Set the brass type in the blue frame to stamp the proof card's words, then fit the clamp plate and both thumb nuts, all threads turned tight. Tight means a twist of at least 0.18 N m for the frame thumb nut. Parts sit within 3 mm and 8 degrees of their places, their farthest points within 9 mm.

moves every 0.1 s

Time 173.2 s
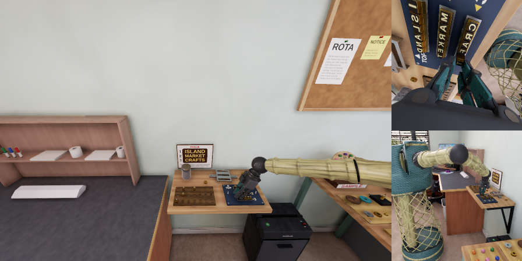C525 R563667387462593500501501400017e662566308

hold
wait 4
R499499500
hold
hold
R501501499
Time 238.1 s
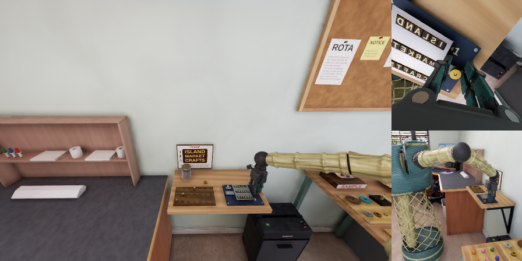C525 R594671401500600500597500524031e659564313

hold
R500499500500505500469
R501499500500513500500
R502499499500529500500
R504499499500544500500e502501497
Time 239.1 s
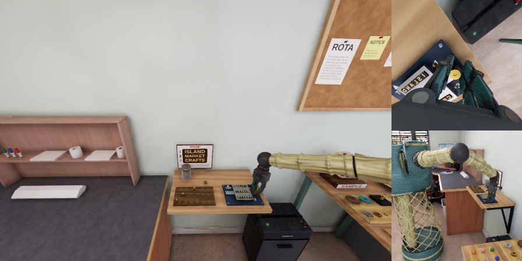C525 R597671400499600501550501414024e660564309

R501499495499550499500e502501497
R500500495499550499500e502501497
R499500495499550499500e502500497
R498500495499550499500
R497500495499550499500
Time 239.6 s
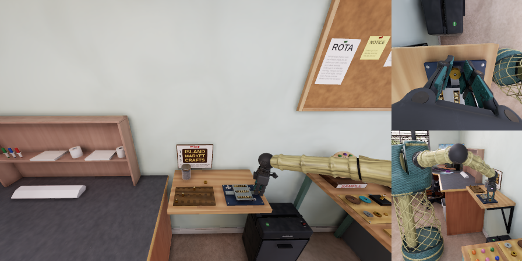C525 R598671397500600501459501409024e662565307

R497500496499550500500e499498501
R496500496499549500500
R495500497499548500500e500499500
R495500498499548500500e498499503
R494500499500549500500e498497503
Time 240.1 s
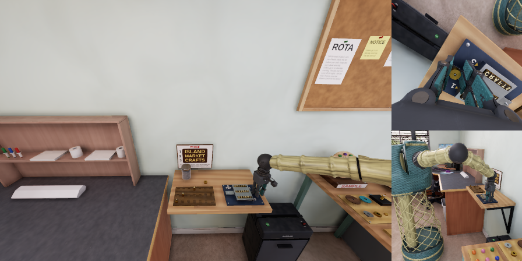C525 R595671395500600500403500477024e662564307

R494500500500551500500e497495504
R495500500500540500500e497498504
R498500500500518500500e499499501
hold
hold
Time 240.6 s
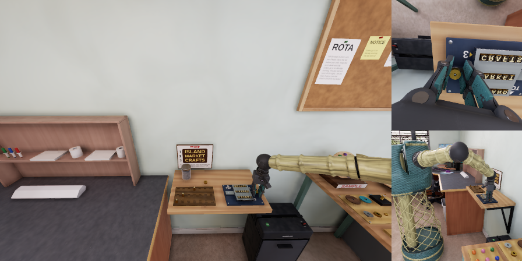C525 R594671395500600500403500523024e661563308

R500500500500495500510
R501500500500488500506
R502500500500473500500
R503499500500459500500e503503496
R504499500500453500500
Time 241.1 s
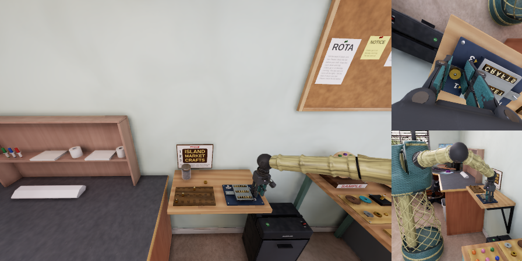C525 R596671395500600500403500475031e661563308

R504499501500452500500e502504498
R504499503500452500500e502503498
R503500503500451500500e501502499
R502500503500451500500
R501499504500451501500
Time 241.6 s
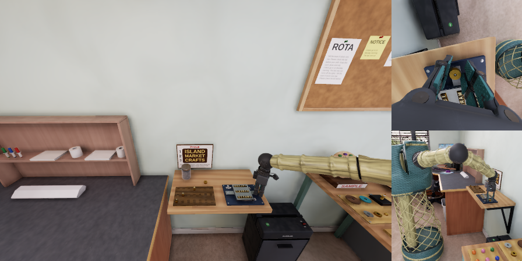C525 R597671397500600500461500408031e662564307

R501499505500450501500e499500502
R500500505500449500500e498501504
R499500505500450500500e497500505
R498499505500450500500e497500505
R497499504501449500500
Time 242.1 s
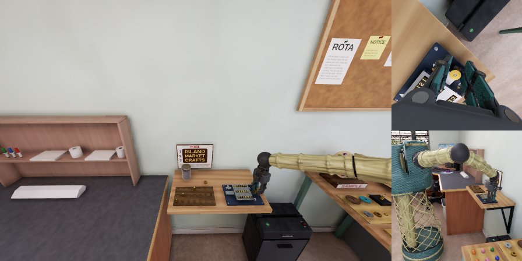C525 R597672400500600500553500415031e660564309

R496499503501449501500
R495499502500450500500
R494499502500450500500e496499506
R494499502500448500500e499501502
R495500500500448501500e499501502
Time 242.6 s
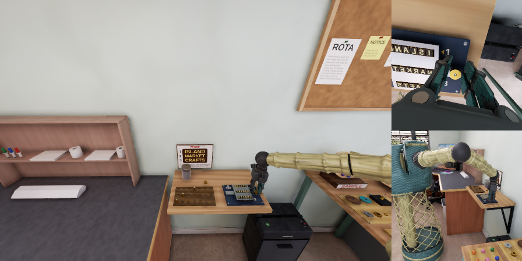C525 R595671401500600500600500495031e659563312

R495499499500458501500e498500503
R497499500500478500500e499501502
hold
hold
R500499499500505500469
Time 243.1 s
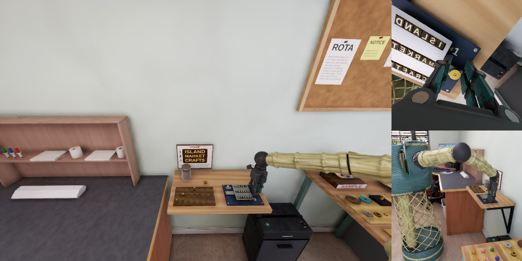C525 R594672401500600500597500523031e658564313

R501499499500513500500
R502499500500529500500
R504499499500544500500
R505499499500551499500e502501497
R505499498500552499500e503504496
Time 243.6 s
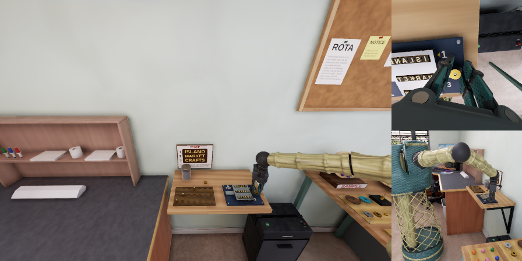C525 R596672401499600500589500455023e659563311

R504499497500551499500
R503500496500551499500
R503500495500550499500
R502500495500550499500e502502497
R501500495499549499500e503503496
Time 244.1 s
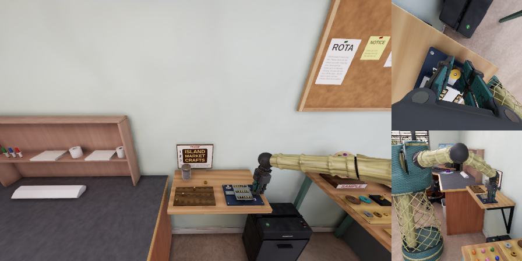C525 R598672398499600501514501401023e661564308

R500500495499549499500e503502496
R499500494499550499500
R498500495499550499500
R497500495499550499500e500499500
R496500496500550500500
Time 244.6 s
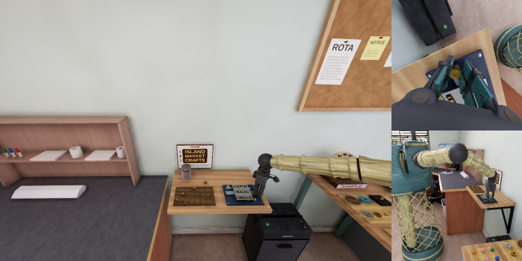C525 R597672396500600500428500430023e662565307

R496500496500548500500
R497500497500533500500
R498500499499513500500
hold
R500500499
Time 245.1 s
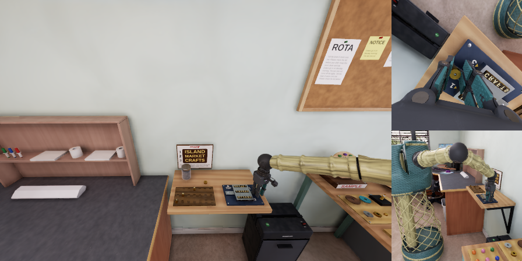C525 R596672395500600500407500463023e662564307

R500500499500501500500
R498500499500516500500
R496500498500533499500e499500502
R497500499500527499500
R499500499500511500500
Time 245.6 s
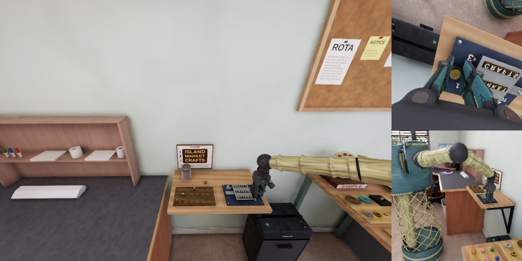C525 R595672395500600501400500496023e662564307

hold
hold
R500500499500495500510
R501500499500488500507
R502499501500476500500
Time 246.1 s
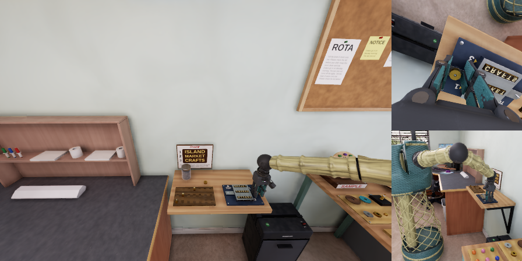C525 R595672395500600500401500484031e662564307

R503499501500466500500
R503499501500461500500e501504499
R503499502500462500500
R501500501500477500500
R499500500500492500500
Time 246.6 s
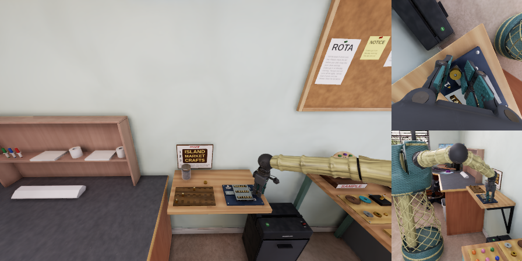C525 R597672396500600500425500434031e662565307

hold
hold
R499499499500505500469
R499499499500511500500
R498499499500521500500
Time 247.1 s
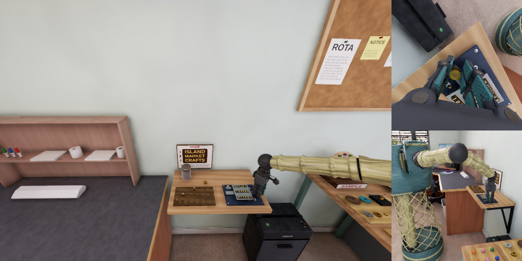C525 R597672395500600500418500442024e662564307

R497499498500530500500e500500500
R496499499500534500500
R496498499500532500500
R497498499500520500500
R499498500500507500500
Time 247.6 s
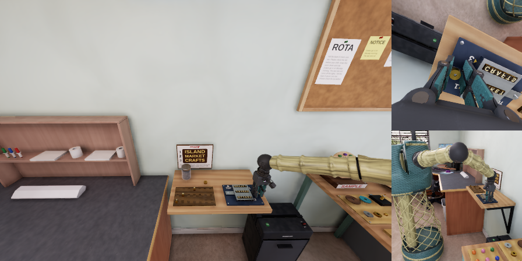C525 R595672395499600500401499488024e662563307

hold
hold
R497498500500519499500e499502502
R496498500500536499500
R497499500500527499500
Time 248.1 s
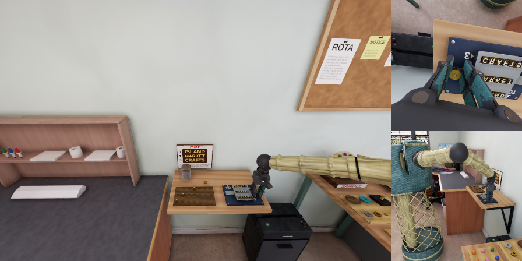C525 R594672395499600500402499520024e661564308

hold
hold
hold
R500498500500495499510
R501498500500488499506
